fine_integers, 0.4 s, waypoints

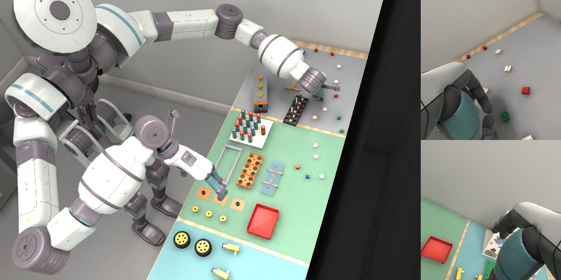R 628 -121 409, 0 0 -100, 100 0 0, 119, tips 21 -14 152, 30 130 154, 6 130 155. L 677 641 34, 1 0 -100, 34 -94 0, 0, tips 24 -45 134, 27 -71 135, 9 -55 93. Base. Camera 1128 -562 1558, -40 42 -82, 83 54 -14
62799,-12052,40892,22176,22195,23,11900,2126,-1356,15191,2996,12957,15361,573,13025,15452,67677,64130,3388,-30944,-5422,-91,0,2370,-4537,13351,2709,-7085,13502,894,-5462,9270,0,0,0

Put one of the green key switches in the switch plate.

62842,-12076,40834,22210,22211,3,11900,2124,-1353,15192,2996,12954,15362,572,13023,15453,68957,64645,1908,-30954,-5398,-106,0,2381,-4606,13267,2700,-7021,13463,893,-5472,9217,-26,46,-3
